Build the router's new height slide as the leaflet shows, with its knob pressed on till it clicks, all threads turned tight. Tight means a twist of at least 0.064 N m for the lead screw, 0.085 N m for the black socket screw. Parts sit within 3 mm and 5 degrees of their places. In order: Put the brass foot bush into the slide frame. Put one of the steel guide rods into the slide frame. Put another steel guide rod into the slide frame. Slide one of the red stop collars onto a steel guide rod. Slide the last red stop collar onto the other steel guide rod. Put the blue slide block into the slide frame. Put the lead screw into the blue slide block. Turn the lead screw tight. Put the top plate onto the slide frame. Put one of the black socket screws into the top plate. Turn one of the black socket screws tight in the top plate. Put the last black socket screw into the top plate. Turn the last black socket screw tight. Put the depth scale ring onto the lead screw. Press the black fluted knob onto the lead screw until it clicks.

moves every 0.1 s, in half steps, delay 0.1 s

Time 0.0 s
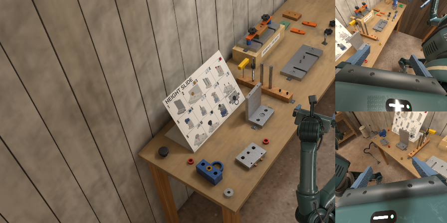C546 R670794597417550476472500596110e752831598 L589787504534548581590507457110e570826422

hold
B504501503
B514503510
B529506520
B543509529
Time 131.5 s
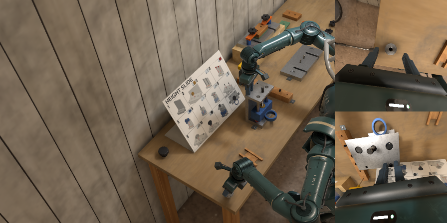C546 R541839591499600501453500412017e609790621 L506875485476595520563500578066e562810413

R500500500503400499483
R500500500501476498500
R500500500500560500500e499488496
R500500500499606502500
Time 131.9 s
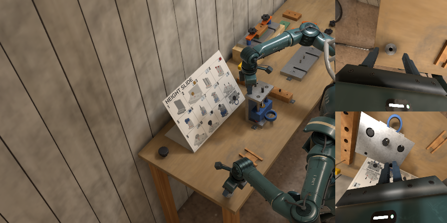C546 R541839591499600502492501400009e609792622 L506874485476595520563500578066e562810413

R500500500499616504500
R500500500499618502500
R500500500499618502500
R501500498499616502500
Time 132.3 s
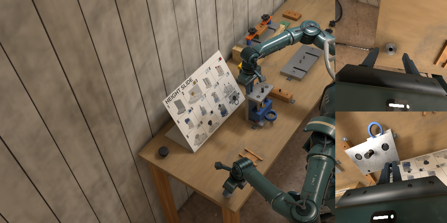C546 R541839591499600502421500438008e609789621 L506875485476595520563500578066e562810413

R498500499499616502500e504482495
R498500499499618502500
R498500499499618504500
R498500499499618504500
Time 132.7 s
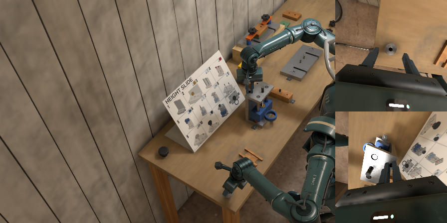C546 R541839591499600502401499517008e609786620 L506874485476595520563500578066e561810413

R498500499499616504500
R498500499501616503500e501480490
R498500499501616503500
R498500499501616503500
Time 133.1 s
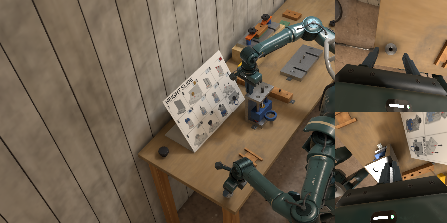C546 R541839591499600502446498584008e610783619 L506875485476595520563500578066e561810413

R498500499499616504500
R498502499499616504500
R497502501501618503500e504476487
R497502501501618503500
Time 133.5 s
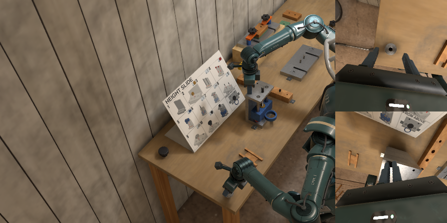C546 R541839591499600501527499596008e611779618 L506874485476595520563500578066e561810413

R497502501501616503500
R499502502499616502500
R499502502499618502500
R499502502501616503500
